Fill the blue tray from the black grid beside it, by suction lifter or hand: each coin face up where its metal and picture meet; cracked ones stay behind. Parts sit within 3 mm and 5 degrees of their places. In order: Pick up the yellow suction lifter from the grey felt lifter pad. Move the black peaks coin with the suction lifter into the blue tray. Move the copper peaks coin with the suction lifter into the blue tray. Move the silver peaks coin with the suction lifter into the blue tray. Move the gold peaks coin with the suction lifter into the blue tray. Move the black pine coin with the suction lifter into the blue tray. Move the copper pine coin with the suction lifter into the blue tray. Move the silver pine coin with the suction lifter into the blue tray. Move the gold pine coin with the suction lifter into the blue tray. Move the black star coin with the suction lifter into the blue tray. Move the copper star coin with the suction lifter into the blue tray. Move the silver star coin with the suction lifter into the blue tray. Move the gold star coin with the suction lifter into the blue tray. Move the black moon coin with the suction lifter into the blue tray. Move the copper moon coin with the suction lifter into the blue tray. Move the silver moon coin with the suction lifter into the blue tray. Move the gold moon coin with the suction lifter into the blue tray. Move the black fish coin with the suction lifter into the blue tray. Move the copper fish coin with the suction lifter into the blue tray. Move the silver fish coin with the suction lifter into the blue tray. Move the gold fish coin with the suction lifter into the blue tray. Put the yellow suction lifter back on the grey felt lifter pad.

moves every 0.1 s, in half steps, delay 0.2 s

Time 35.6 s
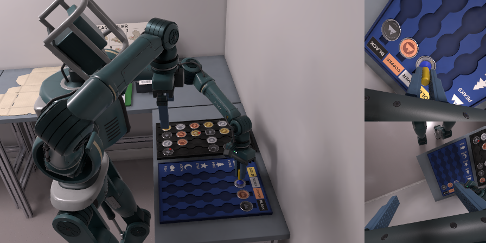C537 R484639437500600501507499600110e440604379 L544757490502597477441519578014e499676557

L500494500
L499484504
L498482521503508499500
L496486543504516500500
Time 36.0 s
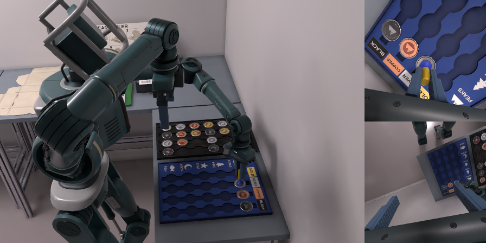C537 R484639437500600501507499600110e440604379 L544756491502597478441519578014e499675558

L494490571507520498500
L491490591507522498500
L489494605509524499500
L488496609509524499500
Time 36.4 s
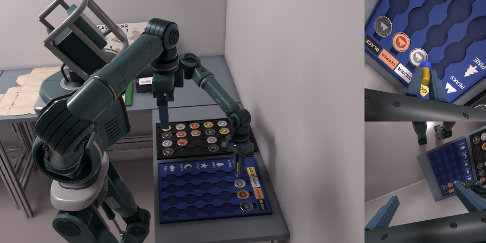C537 R484639437500600501507499600110e440604379 L543753504501598482452516586014e496673567

L489496612509524499500
L489496612509524499500
L489498612509524499500e464484555
L488500613510524497500
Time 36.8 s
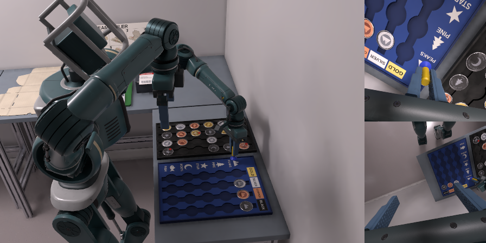C537 R484639437500600501507499600110e440604379 L541752527499599488469511594014e488671581

L490500610507524498500
L490500610509524499500
L491502606509524499500
L491504600510524497500
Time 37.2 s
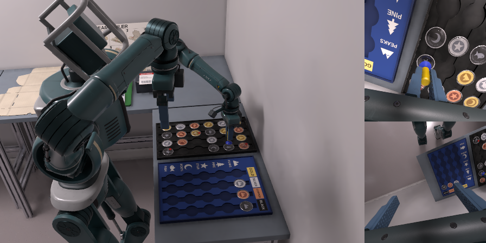C537 R484639437500600501507499600110e440604379 L539752548499600493484507598014e480668592

L492508581507522498500
L493508557507518498500
L497506529504510500500
L500502511
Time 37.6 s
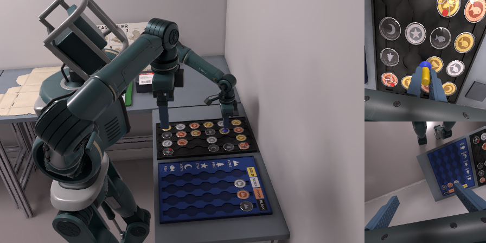C537 R484639437500600501507499600110e440604379 L536753569500600499502501600014e473668598

hold
hold
L501510498
L503520497
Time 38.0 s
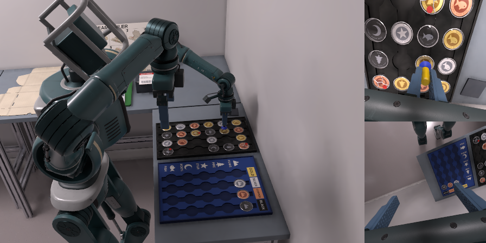C537 R484639437500600501507499600110e440604379 L536754570500600500504500600014e473669598

L501520498
L501514498
hold
L500502500
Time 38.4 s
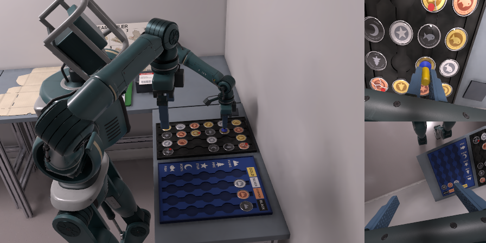C537 R484639437500600501507499600110e440604379 L537757570500600500504500600014e474670597

hold
hold
L500502500
hold
L500504500
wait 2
L500500500
L500498500
L500496500
L500492500
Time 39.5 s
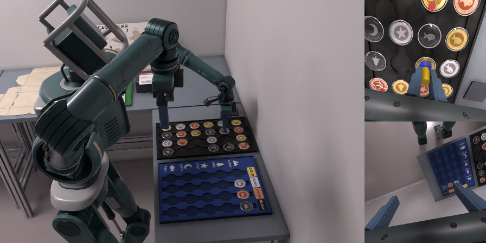C537 R484639437500600501507499600110e440604379 L537758570500600500504500600014e474670597

L500486500
L501482496
L503482480500492500500e506486496
L503484458500482500500
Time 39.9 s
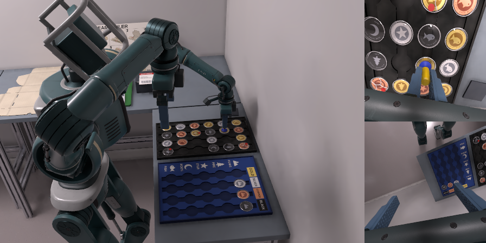C537 R484639437500600501507499600110e440604379 L537756570500600500504500600014e474669597

L506488429500476500500
L508490409500474500500
L510490397500472500500
L510492390500472500500
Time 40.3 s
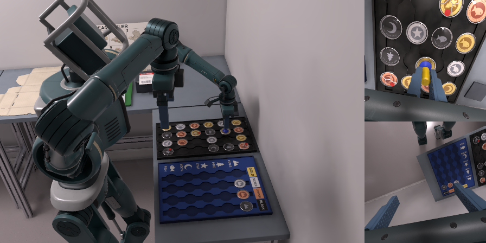C537 R484639437500600501507499600110e440604379 L538752559500600500490500600014e479668593

L509496388500472500500
L509498388501472498500e549500433
L510498390499472497500e546498430
L510498390498472499500
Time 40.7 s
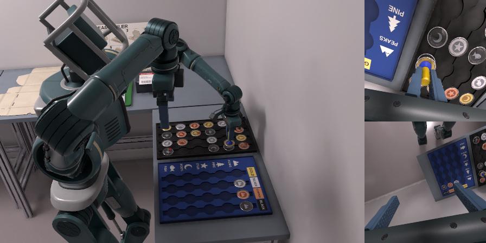C537 R484639437500600501507499600110e440604379 L540751536499600500470499595014e489668580

L509502394498472499500
L509506400498474499500
L508508419500476500500
L505508444500478500500
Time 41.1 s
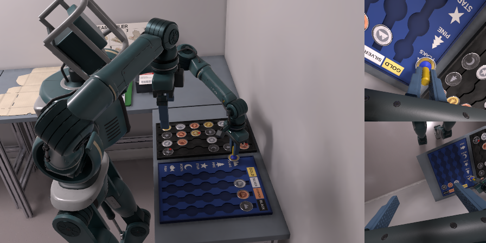C537 R484639437500600501507499600110e440604379 L542752510500600500449500586014e497670565

L503504471498486499500
L502502490
L500500500500500500500
hold
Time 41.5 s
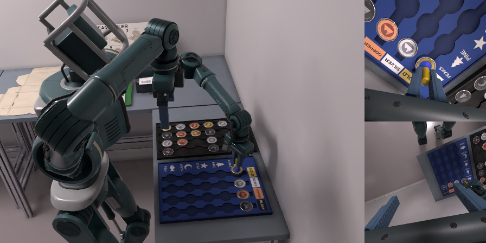C537 R484639437500600501507499600110e440604379 L543753502500600500440500580014e499671558

hold
L503508499
L503518499
L503520499
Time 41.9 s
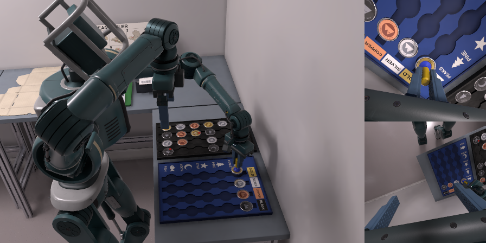C537 R484639437500600501507499600110e440604379 L543753502500600500440500580014e499672558

L502516501
L500512500
L499510502498500499500
L500504504490500498500
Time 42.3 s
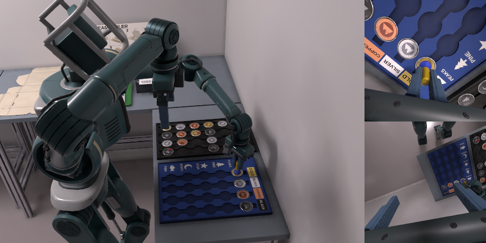C537 R484639437500600501507499600110e440604379 L543757502500600500441500580014e499674557

L500500506477500498500
L499500508471500497500
L499500508468500498500
L498500506479500498500
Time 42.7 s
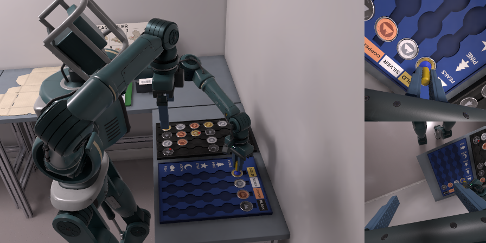C537 R484639437500600501507499600110e440604379 L543757503501599489441509580014e497675564

hold
L500502500
hold
L500500500
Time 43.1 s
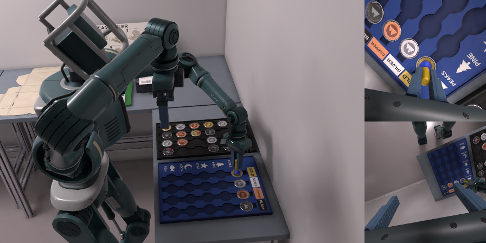C537 R484639437500600501507499600110e440604379 L543757504502597478441519578014e494677569

L500494500
L499486504
L499480519504502501500
L496482537508504501500
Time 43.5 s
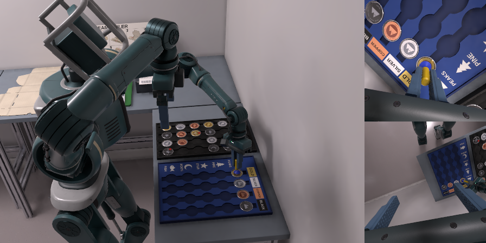C537 R484639437500600501507499600110e440604379 L543756504502597478441519578014e494676569

L494486560513504501500
L491490578514504501500
L491492589514504501500
L492496593513506501500e477480543
